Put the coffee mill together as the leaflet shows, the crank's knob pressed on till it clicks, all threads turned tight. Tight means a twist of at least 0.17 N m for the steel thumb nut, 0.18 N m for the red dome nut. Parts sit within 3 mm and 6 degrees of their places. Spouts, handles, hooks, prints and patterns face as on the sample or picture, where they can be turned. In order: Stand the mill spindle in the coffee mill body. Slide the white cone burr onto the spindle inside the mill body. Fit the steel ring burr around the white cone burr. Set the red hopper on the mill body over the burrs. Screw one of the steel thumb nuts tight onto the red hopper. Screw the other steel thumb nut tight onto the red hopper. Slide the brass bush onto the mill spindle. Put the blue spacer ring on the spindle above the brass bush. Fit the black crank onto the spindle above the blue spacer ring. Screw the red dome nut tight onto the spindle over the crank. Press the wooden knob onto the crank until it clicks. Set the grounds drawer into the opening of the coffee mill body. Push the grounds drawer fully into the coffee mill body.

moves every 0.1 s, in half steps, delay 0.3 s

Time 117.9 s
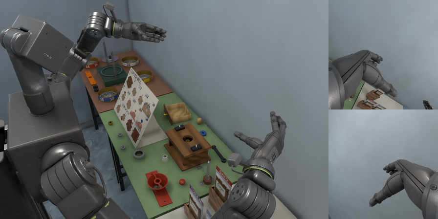C535 R551612385484506598590459518080t513490603i518589604m503590605r489590602l476588586e488674324 L488586479576517437439485422081t513510603i518411604m503411605r489419603l477416587e401625528

Lr501500493l500500483
Ll501500496
L502508499503502500500t500495501i500508501m500505500r501500497l501500497
L507526499504504502500t500490501i500513501m500511500
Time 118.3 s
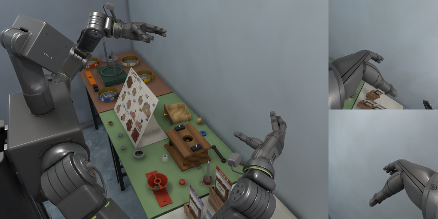C535 R551612385484506598590459518080t513490603i518589604m503590605r489590602l476588586e488674324 L488586479576517437439485422081t513511603i520411604m505411605r491467560l482468557e401625528

L517552499511510504500t500489501i500514501m500512500
L530584501516516507500t500487500i500511500m500512500r500500499
L540608500522520507500t500488500i500511500m500512500
L547624499525522508500t500488500i500511500m500512500
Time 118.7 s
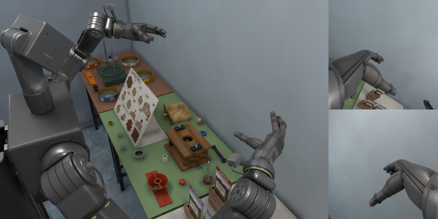C535 R551612385484506598590459518080t513490603i518589604m503590605r489590602l476588586e488674324 L489587479576518437439486422076t513506604i520419605m505415605r492466557l482468551e401626528

L548632498526524509500t500493500i500502500
L550636497526526509500t500488499i500504499m500504499r500500499l500499499
L550638497528526511500t500501500i500502500m500501500l500499500
L551636498529526509500t500497500i500504500m500503500e513542494
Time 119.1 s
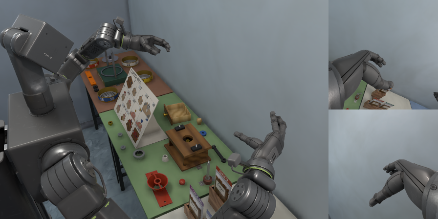C535 R551612385484506598590459518080t513490603i518589604m503590605r489590602l476588586e488674324 L495602479569527433432491427047t513491605i520433606m505431605r492466556l482468550e398631528

L551636498529524509500t501487497i500507499m500508498r500500499l500500499e526540491
L551636498529524509500t500499500i500501500m500501500r500500501l500501500e531540490
L550638497529524509500t500492499i500505499m500504499r499500500e536542487
L550638497528524508500t499506501i500498500m500498501r500500501
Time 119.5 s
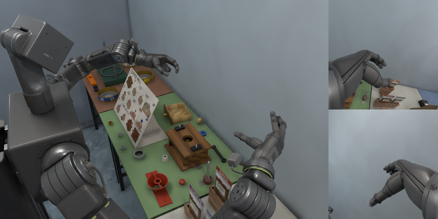C535 R551612385484506598590459518080t513490603i518589604m503590605r489590602l476588586e488674324 L503624479557540429423497437038t513486604i520437605m505435605r492466555l482467550e398638527

L550638497526524509500
L550636497528524511500i500497501
L550638497529524509500
L551636496529526509500
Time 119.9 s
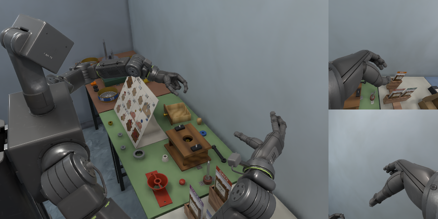C535 R551612385484506598590459518080t513490603i518589604m503590605r489590602l476588586e488674324 L511645479545554429415502447026t513479604i520441605m505440604r491466555l482468550e403644525

L551636496529526509500
L551636496529526509500
L551636496529524509500
L551638496529524509500e574530458
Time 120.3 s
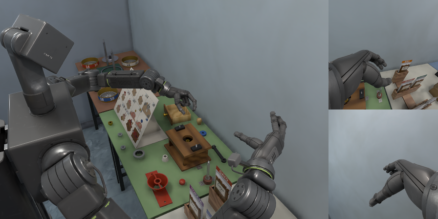C535 R551612385484506598590459518080t513490603i518589604m503590605r489590602l476588586e488674324 L518667478533566432409504460033t512484604i520438606m505438605r492466556l482468550e411651522

L551636496529524509500
L551636496528524508500
L550636497528524508500
L549634495528524508500
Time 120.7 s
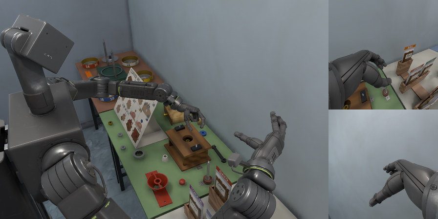C535 R551612385484506598590459518080t513490603i518589604m503590605r489590602l476588586e488674324 L527689478520577439404504474033t512484604i520438606m505438605r492466556l482468550e422657516

L544620496526522506500
L536598496524518506500
L524568498517512504500
L512538498
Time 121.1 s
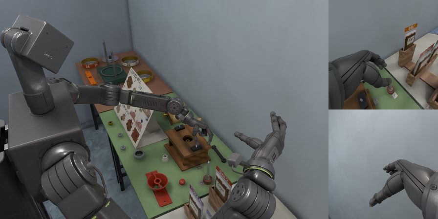C535 R551612385484506598590459518080t513490603i518589604m503590605r489590602l476588586e488674324 L535711478509585449401502487033t512484604i520438606m505438605r492466556l482468550e434662507

hold
hold
hold
hold
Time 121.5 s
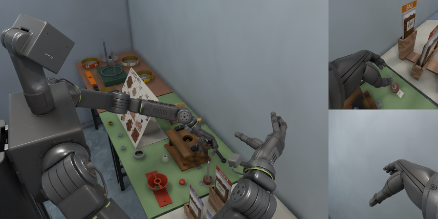C535 R551612384484506598590459518080t513490603i518589604m503590605r489590602l476588586e488674324 L539724477502590457400500496033t512484604i520438606m505438605r492466556l482468550e443665497

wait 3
L497498500
L496496501
hold
hold
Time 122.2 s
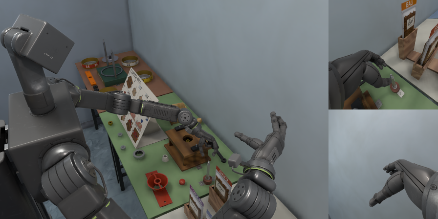C535 R551612384484506598590459518080t513490603i518589604m503590605r489590602l476588586e488674324 L540725477502591458400500496033t512484604i520438606m505438605r492466556l482468550e443665497

hold
L497510497
L498524494
L498538491
L498544488
L497546490501500502500
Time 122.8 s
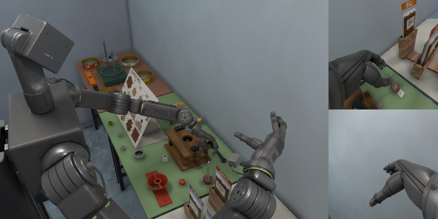C535 R551612384484506598590459518080t513490603i518589604m503590605r489590602l476588586e488674324 L539725477502591458400500496033t512484604i520438606m505438605r492466556l482468550e443665497

L499546490
L499544490
L498540491
L496528493
